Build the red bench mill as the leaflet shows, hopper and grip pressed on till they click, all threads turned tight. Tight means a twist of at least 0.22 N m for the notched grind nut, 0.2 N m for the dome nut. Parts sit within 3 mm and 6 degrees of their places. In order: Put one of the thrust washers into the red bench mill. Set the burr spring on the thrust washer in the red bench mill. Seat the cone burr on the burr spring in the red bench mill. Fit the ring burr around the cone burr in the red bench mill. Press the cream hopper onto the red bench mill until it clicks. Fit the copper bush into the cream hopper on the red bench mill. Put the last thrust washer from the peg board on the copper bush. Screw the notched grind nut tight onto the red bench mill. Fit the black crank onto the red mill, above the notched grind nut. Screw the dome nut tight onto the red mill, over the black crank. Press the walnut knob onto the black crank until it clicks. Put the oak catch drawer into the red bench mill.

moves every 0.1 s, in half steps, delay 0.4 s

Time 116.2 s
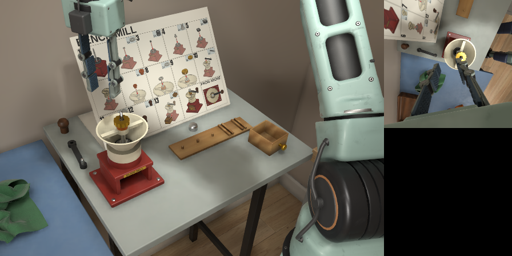C538 R458604420500600500591500458042e542527395

R513500515500504500500 B500500510
R510500513 B500500509
R509500511501504499500 B500500508
R507500510 B500500506
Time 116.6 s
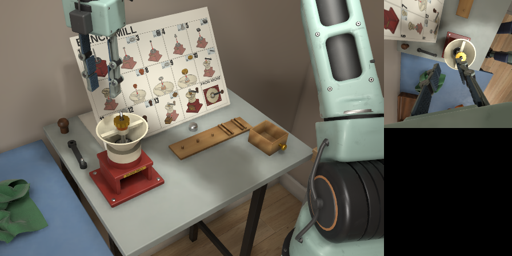C538 R458604420500600500591500458042e542527394

B500500504
R503500503
hold
hold
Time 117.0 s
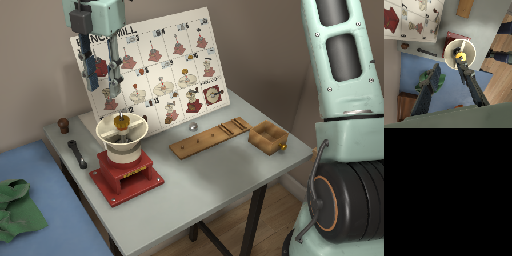C538 R458604420500600500591500458042e542527394

hold
R500490500500500500487
R497482503500498500500
R487484507500488500500
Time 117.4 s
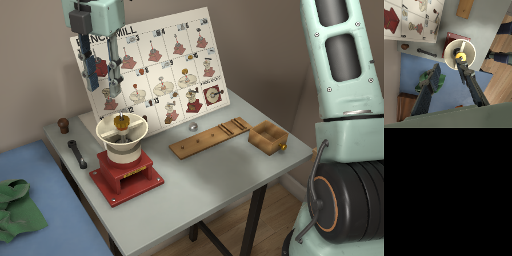C538 R458603420500600500591500458042e542527394

R474492514500474500500
R463512522497462500500
R457534525496452501500
R446556525496448501500
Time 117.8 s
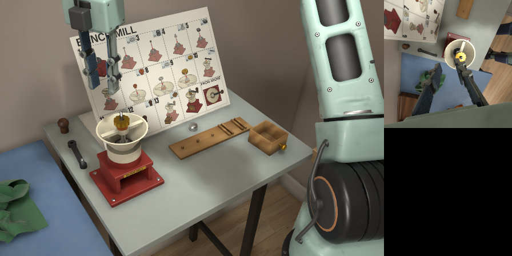C538 R458601420500600500591500459030e542527394

R436570518499448501500
R433578512501454501500
R436580509503460503500
R445584515503462503500
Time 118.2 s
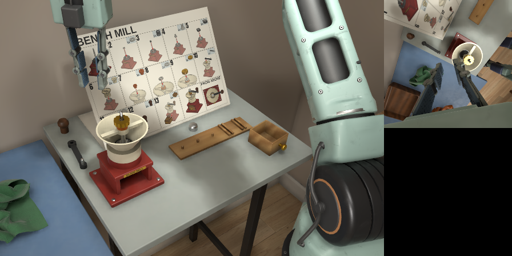C538 R451604424500600499599500485029e535534399

R456590521503462503500
R471594528503466503500
R484594532501470501500
R494588531501478501500
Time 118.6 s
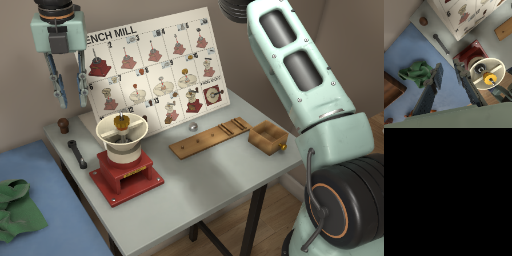C538 R437620427500600498598500520029e521549404

R503576528501488501500
R505554523501494501500
R505534514
R503516506
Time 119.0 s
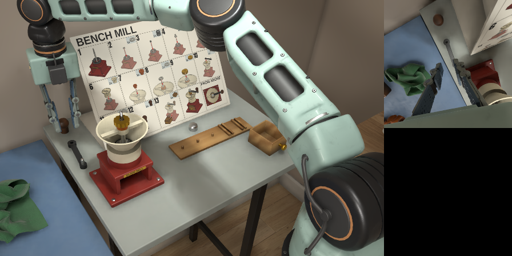C538 R430641433500600499589500546029e513563407

hold
hold
hold
hold
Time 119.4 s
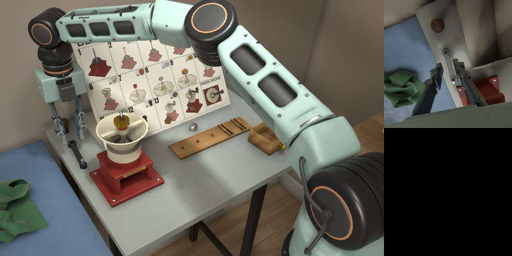C538 R431654438500600499586500551029e513571410

R499508499500502500500
R500518497
R500528497
R500532497
R499528499
